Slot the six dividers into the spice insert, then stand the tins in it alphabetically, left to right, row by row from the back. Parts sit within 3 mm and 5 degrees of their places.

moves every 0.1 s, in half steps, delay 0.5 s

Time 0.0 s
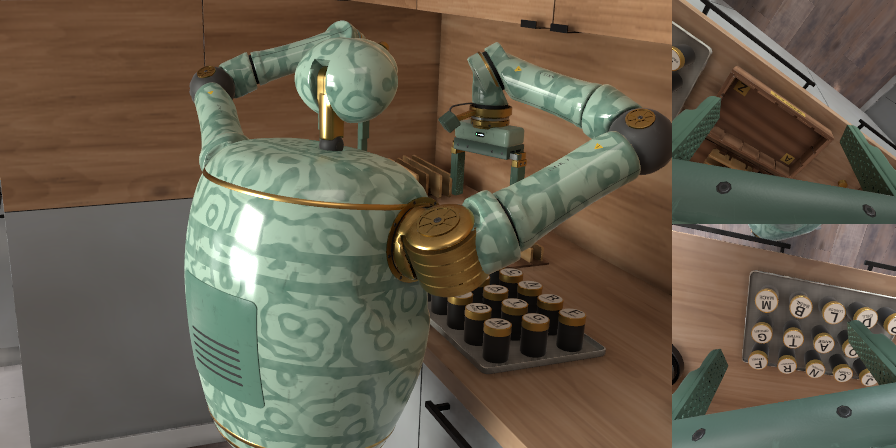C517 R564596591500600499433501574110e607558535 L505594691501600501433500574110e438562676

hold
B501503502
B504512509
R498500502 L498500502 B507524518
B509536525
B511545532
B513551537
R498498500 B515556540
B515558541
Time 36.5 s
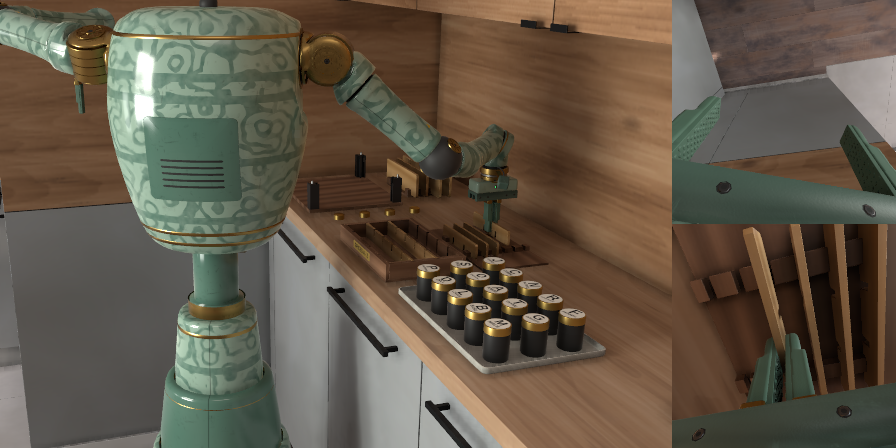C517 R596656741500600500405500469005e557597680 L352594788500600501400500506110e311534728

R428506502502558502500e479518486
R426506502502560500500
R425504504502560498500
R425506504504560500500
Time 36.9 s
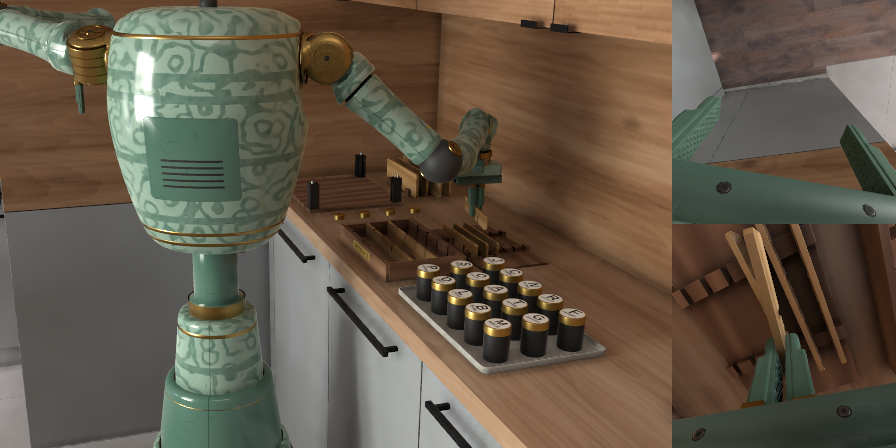C517 R584648741502600501400502494005e555598674 L352594788500600501400500506110e311534728

R428506502504558500500e478520496
R428506502502558500500e478522500
R425504504502560500500e480518504
R423504504504558500500e477518506
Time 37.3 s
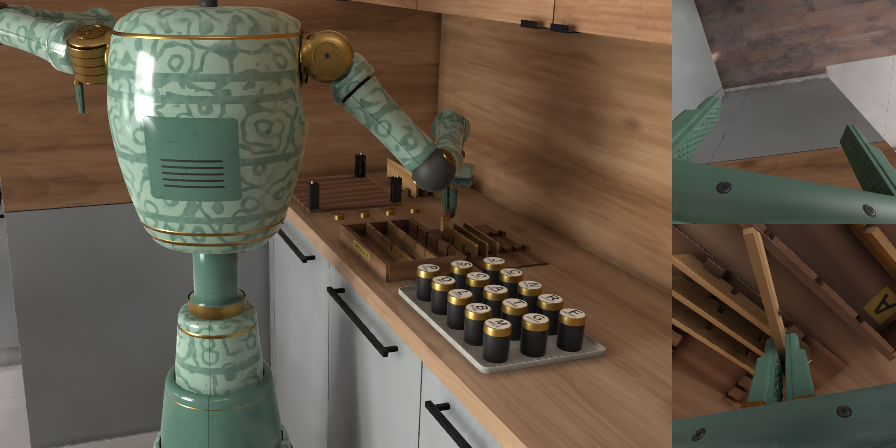C517 R568649741503600501407502538005e551602670 L352593788500600501400500506110e311534728

R425506504504554500500e475520508
R436504501502538500500e479516508
R450502500500518500500e485512509
R472502502500506500500
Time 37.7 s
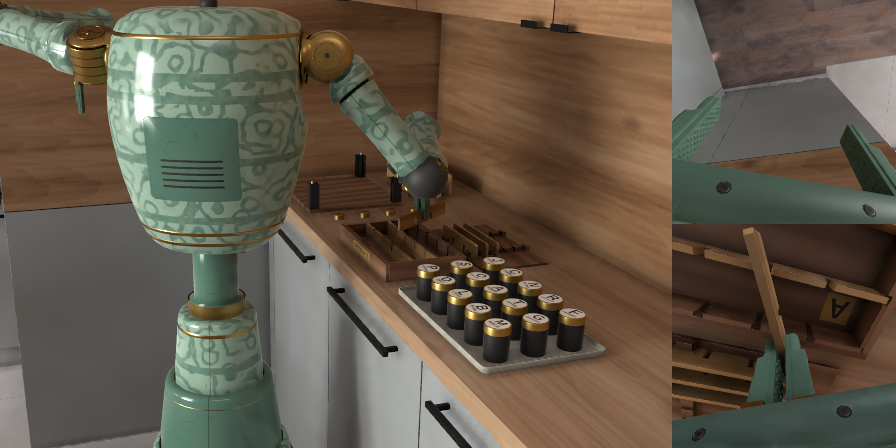C517 R552650741504600502434502575005e547606669 L352594788500600501400500506110e311534728

hold
hold
hold
R500502498
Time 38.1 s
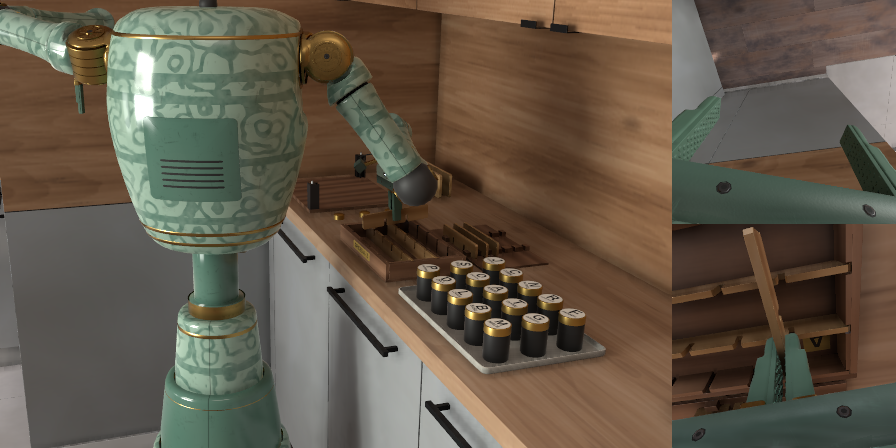C517 R536651742505600502467500594005e542610670 L352594788500600501400500506110e311534728

R498506498
R498510500
R500510500
R500510500
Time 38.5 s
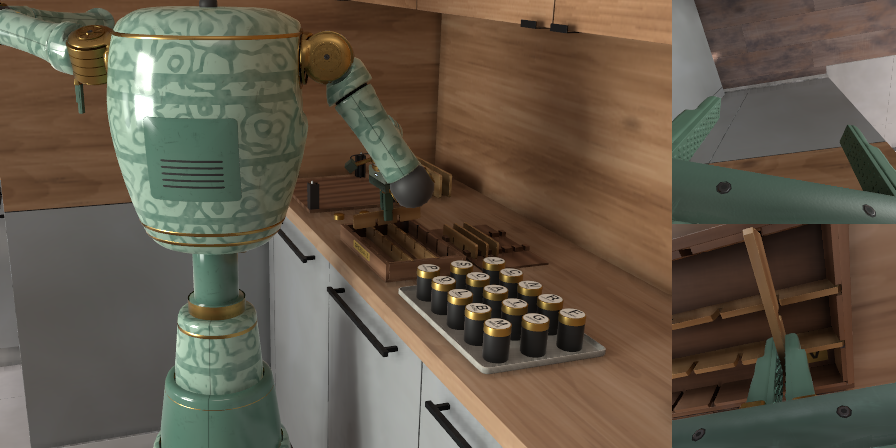C517 R532651742505600501469500595005e541611671 L352594788500600501400500506110e311534728

R500510498
R498508498
R494504498
R494504498500500504500
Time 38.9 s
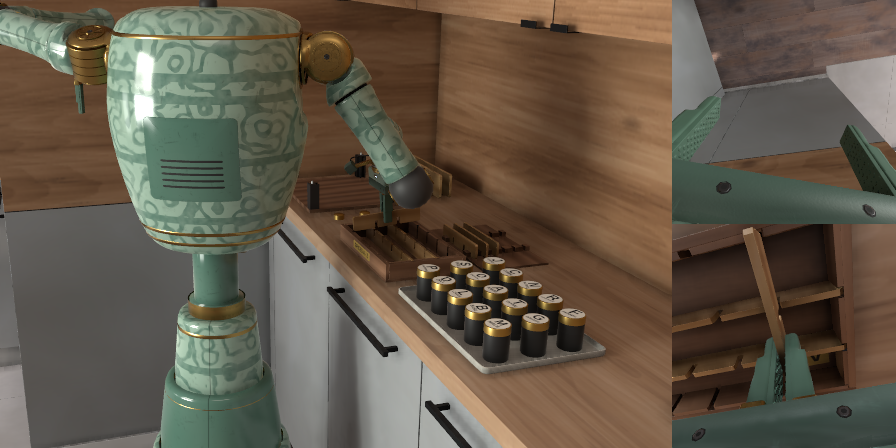C517 R532653742505600501469500595005e540611671 L352594788500600501400500506110e311534728

R498506500497500510500
R498510500497500510500
R500510500
R500510498
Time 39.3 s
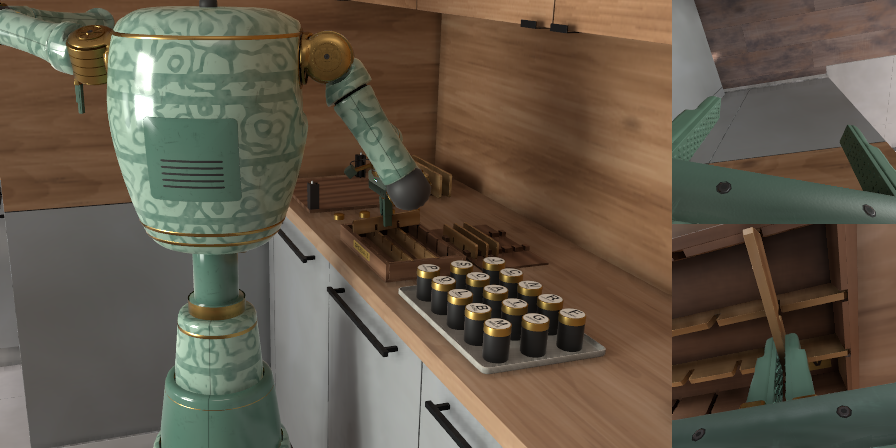C517 R532655742505600501469500595005e539612670 L352594788500600501400500506110e311534728

R500510498
R500510500
R500512500
R500510500
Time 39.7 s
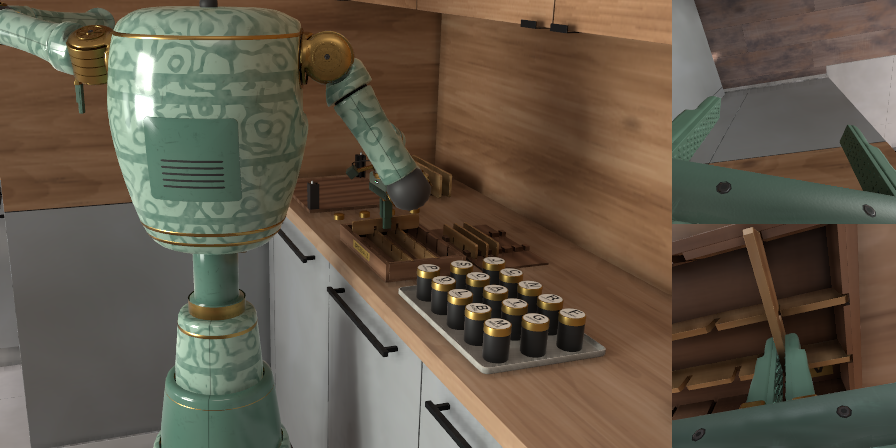C517 R531656742500600500469500595005e539612671 L352594788500600501400500506110e311534728

R502510498
R502510498e488506499
R500510500
R500510500
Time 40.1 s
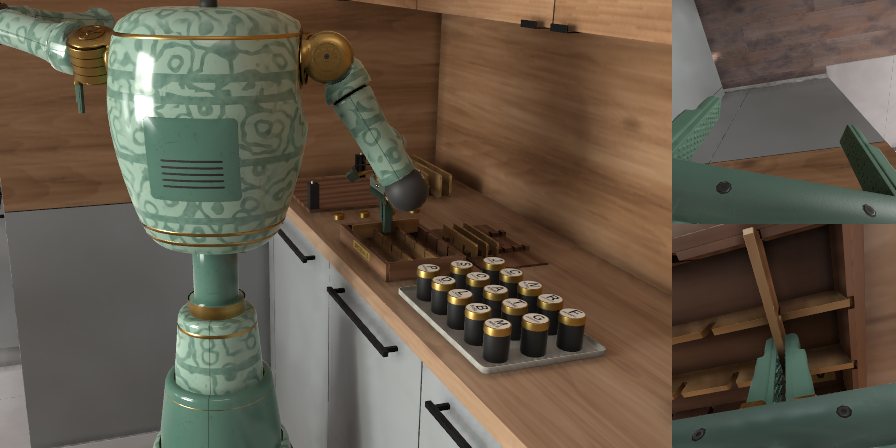C517 R532659742500600500469500595005e538613670 L352594788500600501400500506110e311534728

R500510500
R500508498
hold
hold
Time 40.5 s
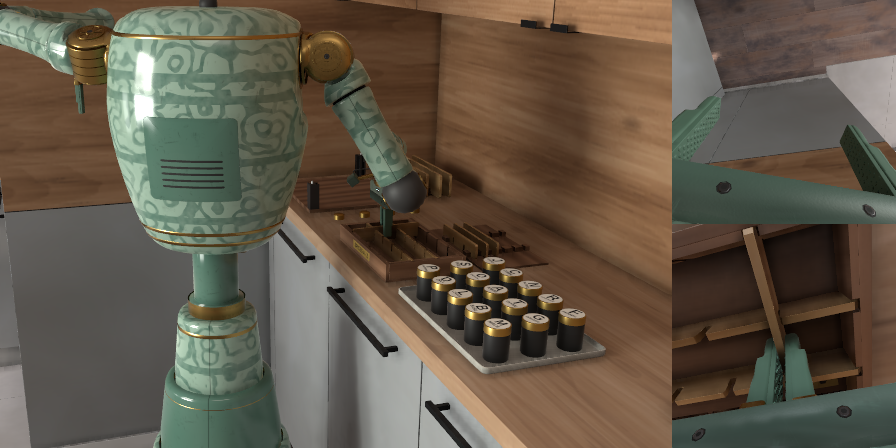C517 R532661742500600500469500595005e537613670 L352594788500600501400500506110e311534728

R500500500500500500500
hold
hold
hold
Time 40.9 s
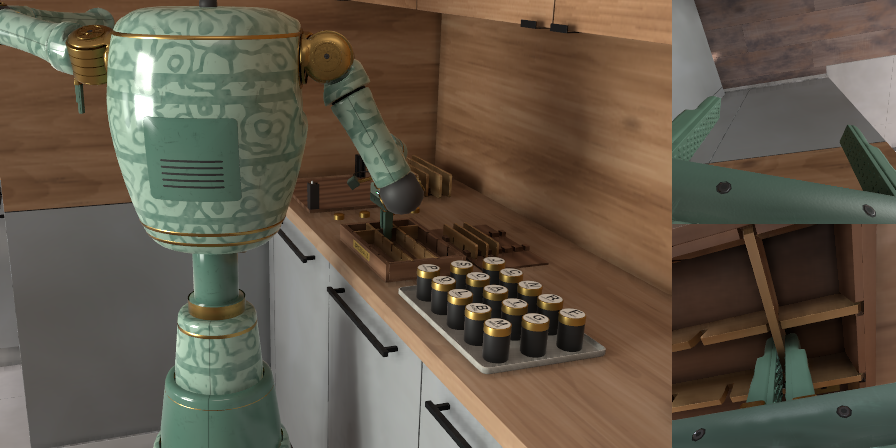C517 R532663742499600500469500595005e536614670 L352594788500600501400500506110e311534728

hold
R500500500500500500513
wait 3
R500490498500500498500
R500470498
R506452498500496498500
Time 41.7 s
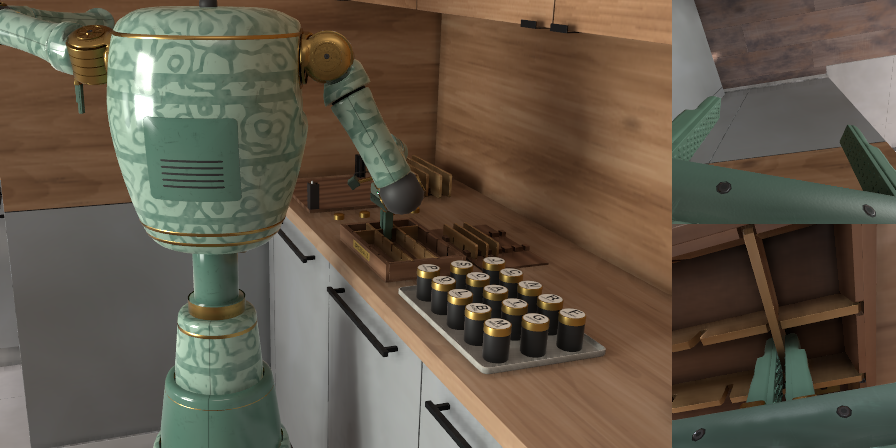C517 R532663742499600500469500595007e536614670 L352594788500600501400500506110e311534728

R522436498500486500500
R541436495498470500500e550466504
R553452494498452500500e540470499
R561470493500442502500e529476494
